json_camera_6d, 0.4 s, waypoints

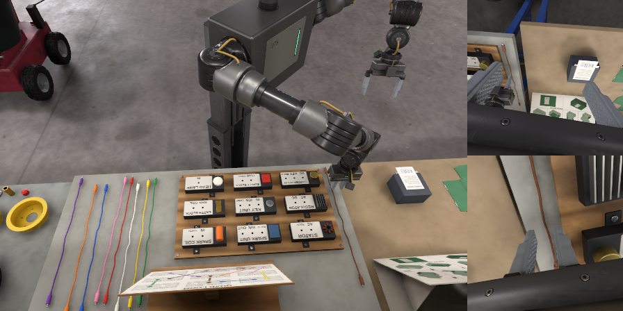R 417 123 1132, -1 61 79, -100 5 -4, 24. L 584 -251 1128, -4 85 53, 99 10 -7, 110. Base. Camera 1032, 0 -62 -79
{"right": {"position": [0.417, 0.123, 1.132], "rotation": [0.064, 0.788, -0.612, -0.998, 0.047, -0.044], "gripper": 0.024}, "left": {"position": [0.584, -0.251, 1.128], "rotation": [0.110, -0.522, 0.846, 0.993, 0.096, -0.070], "gripper": 0.110}, "base": [0.000, 0.000, 0.000]}

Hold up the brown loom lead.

{"right": {"position": [0.420, 0.158, 1.174], "rotation": [0.043, 0.786, -0.616, -0.999, 0.032, -0.029], "gripper": 0.024}, "left": {"position": [0.584, -0.251, 1.128], "rotation": [0.110, -0.522, 0.846, 0.993, 0.096, -0.070], "gripper": 0.110}, "base": [0.000, 0.000, 0.000]}
